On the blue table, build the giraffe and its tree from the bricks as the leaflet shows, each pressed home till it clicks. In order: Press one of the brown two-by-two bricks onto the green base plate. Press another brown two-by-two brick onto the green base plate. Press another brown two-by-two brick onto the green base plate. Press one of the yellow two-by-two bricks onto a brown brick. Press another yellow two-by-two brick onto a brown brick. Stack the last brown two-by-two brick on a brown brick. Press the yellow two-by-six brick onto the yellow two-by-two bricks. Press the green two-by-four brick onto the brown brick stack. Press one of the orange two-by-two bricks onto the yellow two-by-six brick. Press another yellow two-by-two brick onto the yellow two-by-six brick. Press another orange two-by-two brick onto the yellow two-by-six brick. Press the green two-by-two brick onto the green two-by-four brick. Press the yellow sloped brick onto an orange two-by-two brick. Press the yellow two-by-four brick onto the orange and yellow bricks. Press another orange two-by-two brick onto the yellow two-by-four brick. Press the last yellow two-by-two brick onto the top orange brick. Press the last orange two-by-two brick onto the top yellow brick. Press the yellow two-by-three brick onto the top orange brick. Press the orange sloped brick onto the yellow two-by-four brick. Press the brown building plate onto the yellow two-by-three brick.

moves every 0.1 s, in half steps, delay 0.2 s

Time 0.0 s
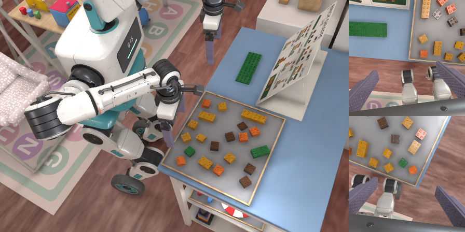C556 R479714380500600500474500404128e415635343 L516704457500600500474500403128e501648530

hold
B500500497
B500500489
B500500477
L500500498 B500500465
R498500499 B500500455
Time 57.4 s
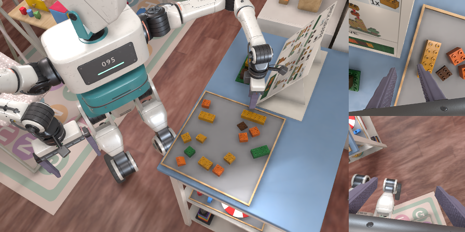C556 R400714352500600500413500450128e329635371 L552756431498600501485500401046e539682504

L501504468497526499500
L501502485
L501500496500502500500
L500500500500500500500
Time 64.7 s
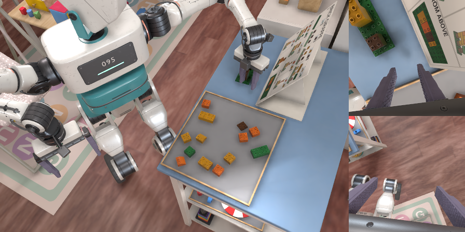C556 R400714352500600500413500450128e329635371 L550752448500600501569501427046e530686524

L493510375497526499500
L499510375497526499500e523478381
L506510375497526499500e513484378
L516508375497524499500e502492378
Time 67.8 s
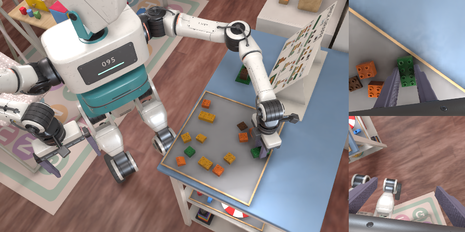C556 R400714352500600500413500450128e328635371 L553763380500600500526500403030e536684452

L486464584500478500500
L481482607501474502500e521482611
L483492619503470501500e514492614
L487494622503468501500e504502618
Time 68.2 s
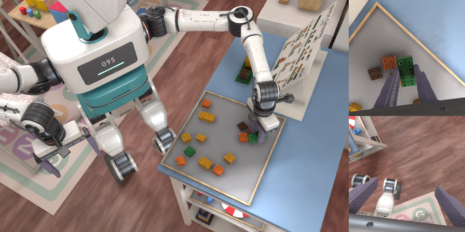C556 R400714352500600500413500450128e328635371 L551754394501600499538499407030e540680465

L491496622503470501500
L493494622501470504500
L495494621501468502500
L498496622503468501500
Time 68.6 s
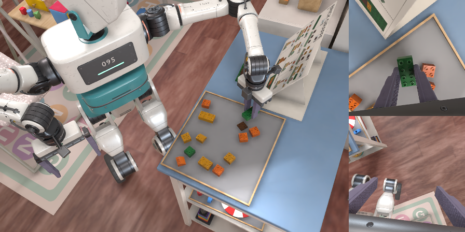C556 R400714352500600500413500450128e328635371 L548753420501600499558499418030e541680492

L502496623503470501500
L506494621503470501500
L508494623503470501500
L511494619503470501500e433534586
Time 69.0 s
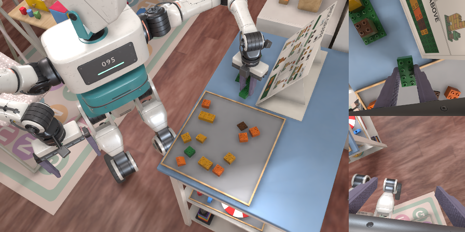C556 R400714352500600500413500450128e328635371 L548751446500600499575499434030e534685517

L512496604503474501500
L511498583502478499500
L507506555502486499500
L504512528
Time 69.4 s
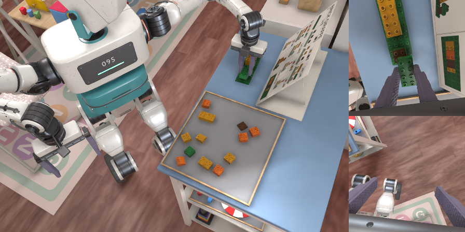C556 R400714353500600500413500450128e328635371 L550750470500600499587500451030e519692536

L502514510501498502500
L501510502500498500500
hold
hold
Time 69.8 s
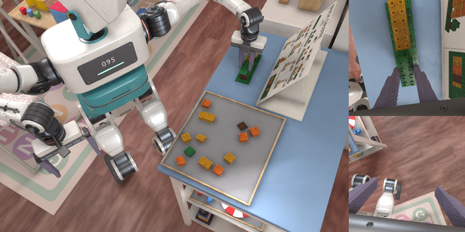C556 R400714352500600500413500450128e328635371 L551753476499600500590500456030e514693541

hold
L499504498
L499508498
L500512500500502500500
L501512502
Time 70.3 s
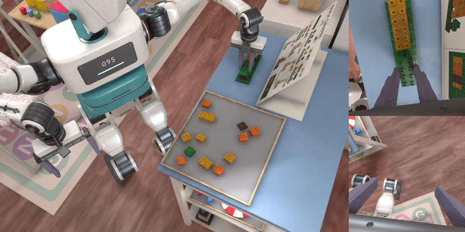C556 R400714352500600500413500450128e328635371 L551753476500600500590500456030e514693541

L501514502
L501516502
L501516502
hold
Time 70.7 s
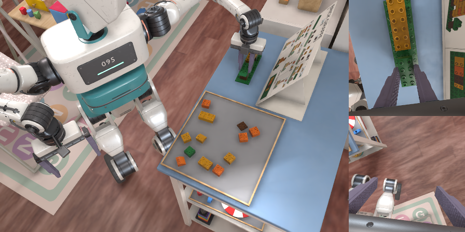C556 R400714352500600500413500450128e328635371 L551755476500600500589500455030e514692541

hold
L501506502
L500502500501500502516
L500500500
hold
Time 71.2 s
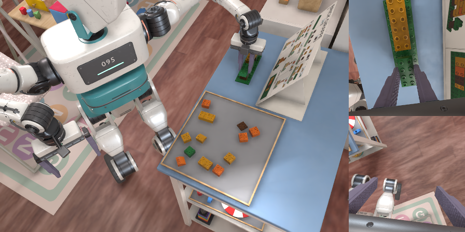C556 R400714352500600500413500450128e328635371 L551755476500600500589500455030e514692541

hold
hold
hold
L500498500
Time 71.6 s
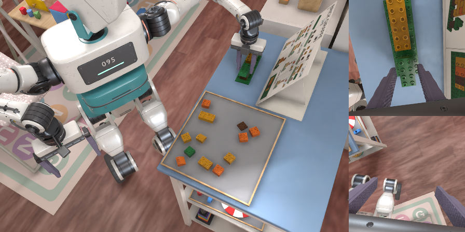C556 R400714352500600500413500450128e328635371 L551755476499600500589500455046e514692541

L500486500
L497474497
L481466483500498500500
L461464469500496500500e514504486
L439482450500496500500e519504482
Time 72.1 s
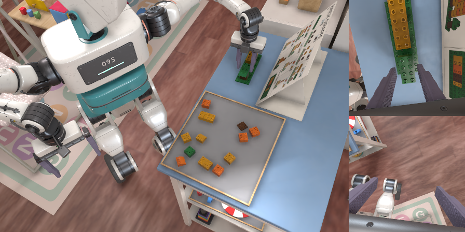C556 R400714352500600500413500450128e328635371 L550752475500600500589500455046e514692541

L419506436500496500500
L413520430500494500500
L410526428500494500500
L408526427501494502500
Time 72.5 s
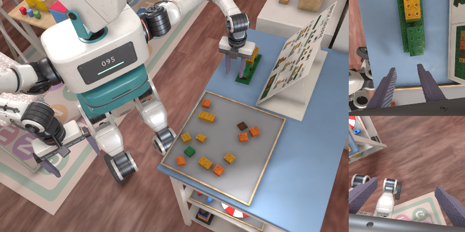C556 R400714353500600500413500450128e329634371 L536749463500600500591500458046e519692537

L408524427499494503500
L416522433
L428520441498496501500
L446514458498496501500
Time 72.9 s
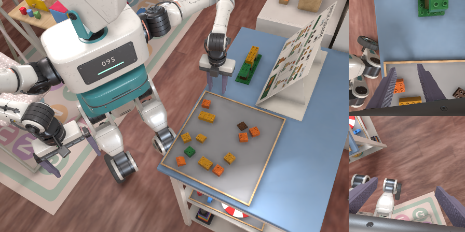C556 R400714352500600500413500450128e329634371 L516755448501600501593500462046e530686523

L467508474
L485504488
L496502495
hold
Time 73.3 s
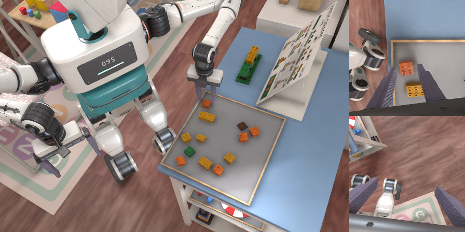C556 R400714352500600500413500450128e329634371 L506757440501600500593500464046e538683508

hold
L500514500
L500528500
L500534500
L500528500500498500460
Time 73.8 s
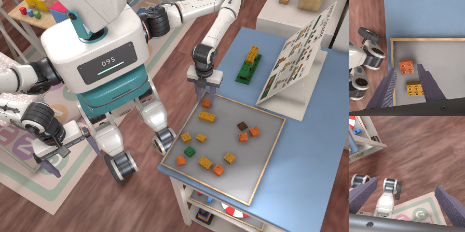C556 R400714352500600500413500450128e328634371 L506758440500600500593500464046e538684507

L500518500500498500460
L500508500500500500460
hold
L500500500500500500460
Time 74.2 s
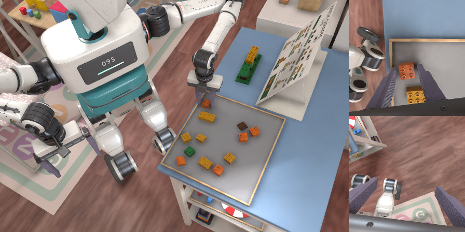C556 R400714352500600500413500450128e328634371 L506764440500600500594500465046e538685506

L500500500500500500490
L500500500500500500490
L500500500500500500490
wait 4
L501484502
L506468506
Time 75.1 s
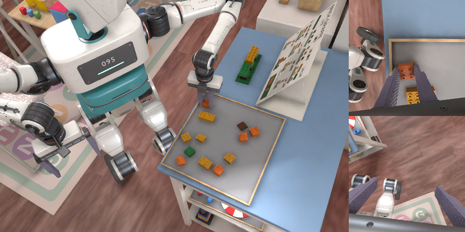C556 R400714352500600500413500450128e328634371 L506765440500600500594500465030e538685506

L525458529500502500500
L549456552
L570462575500504500500e437524612
L581472588e425536610
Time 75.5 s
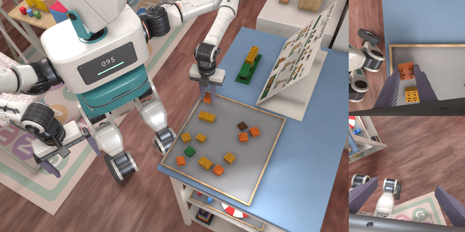C556 R400714352500600500413500450128e328634371 L510758444500600500593500464030e536684512

L585478593502504499500e423538592
L585478595502504499500e427526573
L585478595502504499500e435524555
L585478595504504499500e450504539
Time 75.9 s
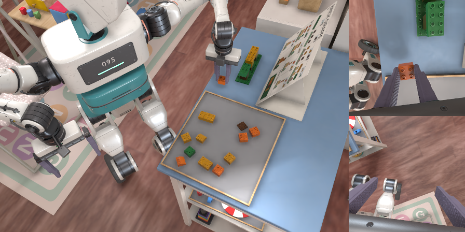C556 R400713352500600500413500450128e328635371 L527751463499600499592500461030e520691536

L587476594504504499500e459480534
L589476593502504499500e470470524
L588476591501504497500e478468516
L586480590503504497500e487468511
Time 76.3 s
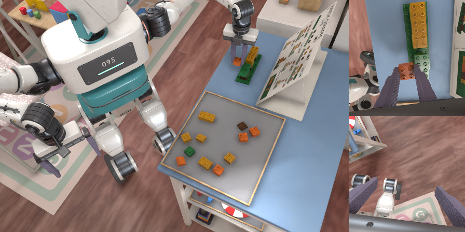C556 R400714352500600500413500450128e328635371 L545746483499600499591501458030e508692546

L573490578503504497500
L558504560
L536520534501502497500
L517530513
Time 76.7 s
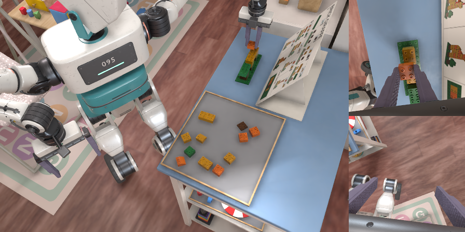C556 R400714352500600500413500450128e328635371 L562743501499600499590500456030e504687549

L505524502
L502512499
hold
hold
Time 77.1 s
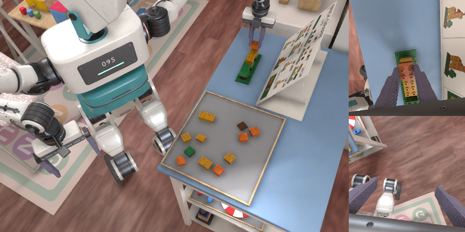C556 R400714352500600500413500450128e328635371 L565748504500600500589500455030e504686549

L500500500
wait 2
L499504498
L497508499
L498512501
L500514500
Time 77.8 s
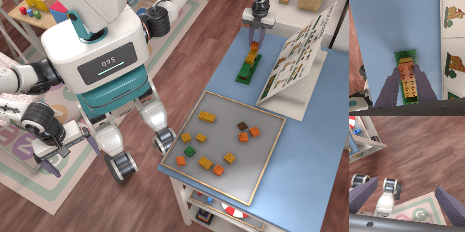C556 R400714352500600500413500450128e328635371 L565749504500600500589500455030e504686549

L500514500
L500514500501500502500e500506500
L498516501e500506500
Le500502500
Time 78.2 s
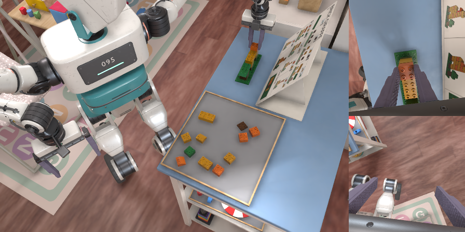C556 R400714352500600500413500450128e328635371 L565750504501600500589499455030e504686549

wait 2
L500506500
L500502500500500500516
L500500500
hold
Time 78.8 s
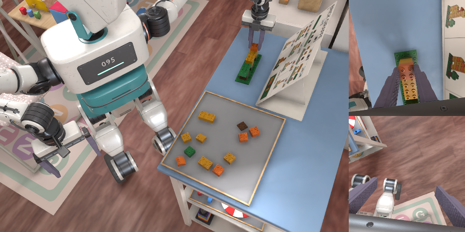C556 R400714352500600500413500450128e328635371 L565751504500600500589500455030e504687549

hold
L499498498
L499484498
L497472492
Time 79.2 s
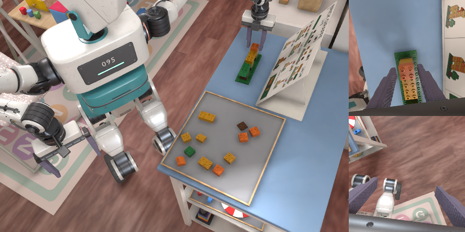C556 R400714352500600500413500450128e328635371 L565751504500600500589500455046e504687549

L490468467500502500500
L481472437501506502500e524504485
L470490407501508502500e541502472
L465506387500508500500e547498466
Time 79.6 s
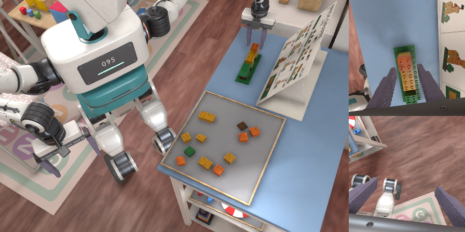C556 R400713353500600500413500450128e328635371 L563745499500600500589500454046e505686548

L463514380500510500500e556498454
L463514380500510500500e561498446
L462514378498510501500
L460514378498510501500
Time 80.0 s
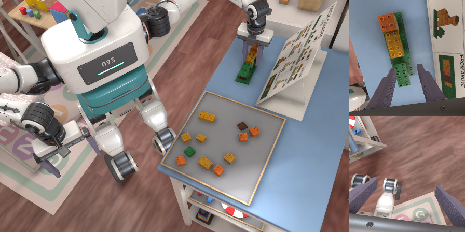C556 R400714352500600500413500450128e329635371 L556746475500600501585500448046e516686540

L461514380498508501500
L463512380498508501500
L462512378498510501500
L462514378498510501500
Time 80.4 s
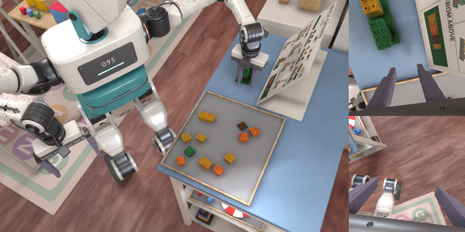C556 R400714352500600500413500450128e328635371 L547749448500600501582500443046e530685524

L463514380498510501500e538498386
L463514380498510501500e527498382
L462512378497510499500e517500381
L460512378497510499500e505504379
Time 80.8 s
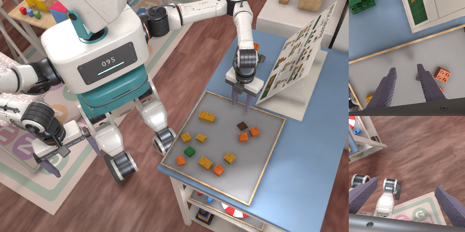C556 R400713352500600500413500450128e329634371 L539752422499600501577501436046e540685500

L463512380497510499500e495502381
L463514381500510500500
L464514388498508501500
L468512399497508499500
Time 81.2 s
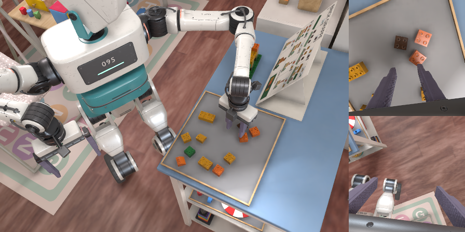C556 R400714352500600500413500450128e329635371 L530755395500600501572501431046e541685473

L478508427497506499500
L488504455
L497502480
L500500494
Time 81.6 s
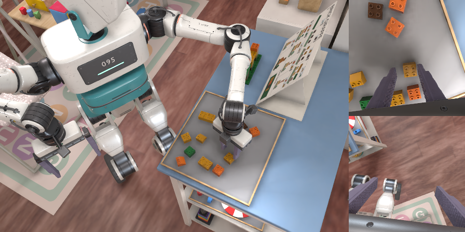C556 R400714352500600500413500450128e329634371 L524757376500600501569501428046e536687451

L500500500
hold
L500502500500502500500
L500514500
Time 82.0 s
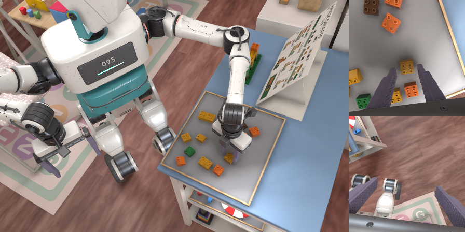C556 R400714352500600500413500450128e328635371 L524757375500600500569500428046e535687449

L500528500
L500532500
L500528500500500500460
L500518500500500500460
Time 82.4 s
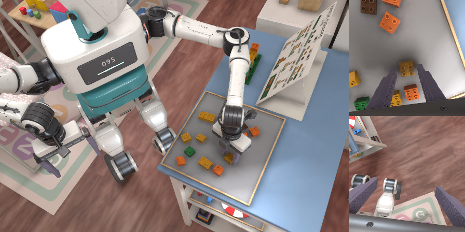C556 R400714352500600500413500450128e328635371 L524761375500600500568500427046e534688449

L500508500500500500460
hold
hold
L500500500500500500469
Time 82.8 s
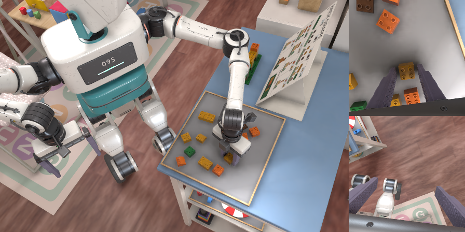C556 R400714352500600500413500450128e328635371 L524765375500600500568500427036e534690449

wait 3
L500486500
L502470506
L509454531500498500500
L519450559500494500500
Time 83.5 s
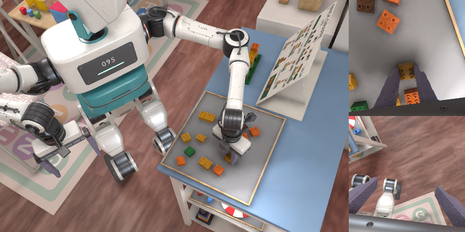C556 R400714352500600500413500450128e328635371 L524764375500600500568500427030e534690449

L528462588500492500500
L533478609501490502500
L534486617501490502500
L535488619503490501500
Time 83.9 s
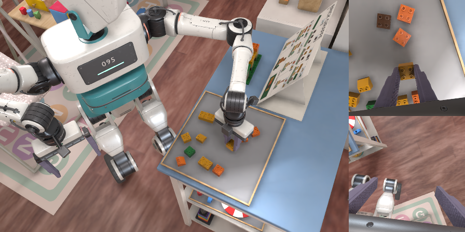C556 R400714352500600500413500450128e328635371 L528754386501600499571499430030e539686461

L537490619502490499500
L537490620502490499500
L537490620503490501500
L537488619503490501500
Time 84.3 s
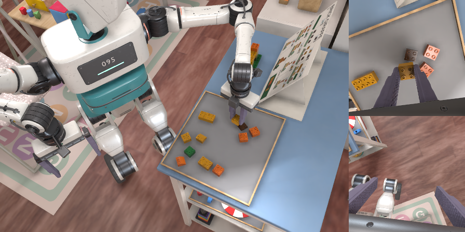C556 R400714352500600500413500450128e328635371 L535751412500600499576499435030e542685488

L537488619503490501500
L535490619503490501500
L537490619502490499500
Re500502500 L536488617502490499500e441508589
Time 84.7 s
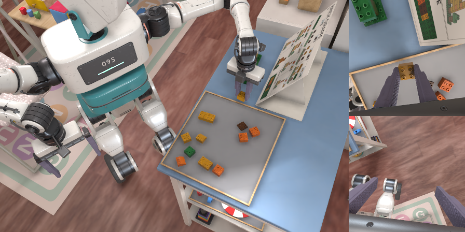C556 R400714352500600500413500450128e328635371 L543749438500600499581500441030e536684513

L536488617500490500500
L536488617500490500500
L535488619502490499500
L533490616503490501500e443508548
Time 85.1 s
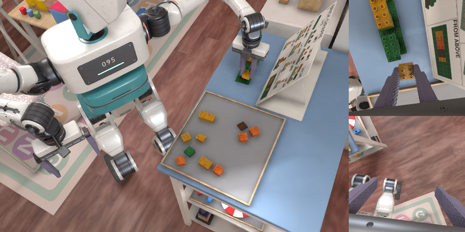C556 R400714352500600500413500450128e328635371 L551746464500600499585499447030e522686534

L531494602503492501500e455506535
L525500580502494499500e468504522
L516512550
L508522523
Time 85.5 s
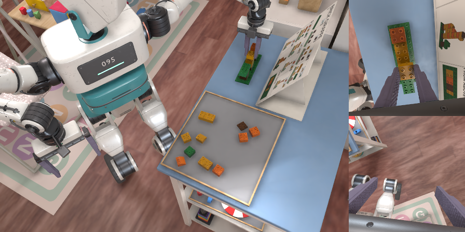C556 R400714353500600500413500450128e328635371 L558744489499600499589500454030e510687545

L503520508502498499500
L502510499
hold
hold
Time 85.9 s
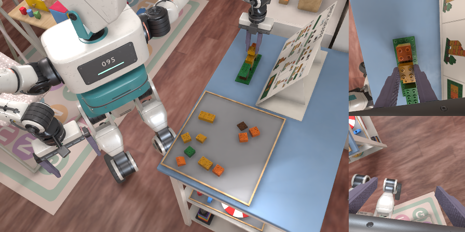C556 R400714352500600500413500450128e328635371 L561747496500600500589500455030e506687547

hold
L502502506
L503504509
L503506509
L501506504
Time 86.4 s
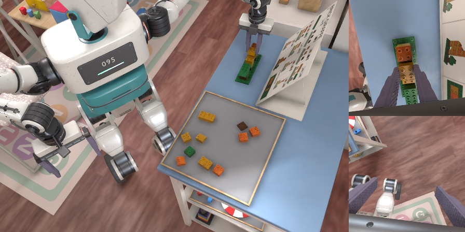C556 R400714352500600500413500450128e328635371 L561748496500600500590500455030e506687547

L503508501
L502510499
L500512500
L498516501
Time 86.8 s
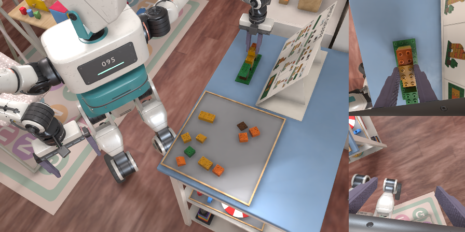C556 R400714352500600500413500450128e328635371 L561749497500600500590500455030e506687548

L498516501
hold
L498512501
hold
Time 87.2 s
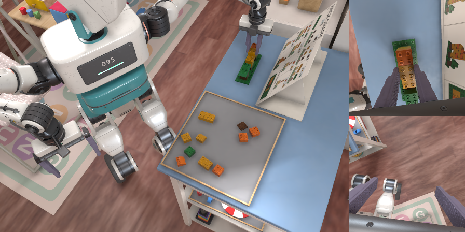C556 R400714352500600500413500450128e328635371 L561750497501600500589499455030e506687548

hold
L500506500
L500502500501500502512
L500500500
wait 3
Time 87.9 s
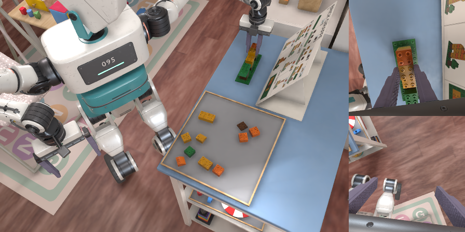C556 R400714352500600500413500450128e328635371 L561750497500600500589500455030e506687548

hold
L500498500
L499486498
L497472492500502500500
L494468470500510500500e516502490
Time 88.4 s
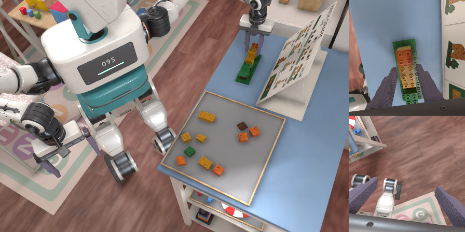C556 R400714352500600500413500450128e328635371 L561750497500600500590500455042e506686548

L488474443500518500500e527506482
L481492411500526500500
L477510389500534500500
L474518382500536500500
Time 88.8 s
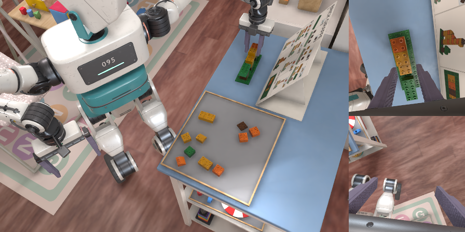C556 R400713352500600500413500450128e328635371 L559744488500600500585500447042e509687545

L473518380498536501500
L473518380498536501500
L475518377498536501500
L475518379500536500500
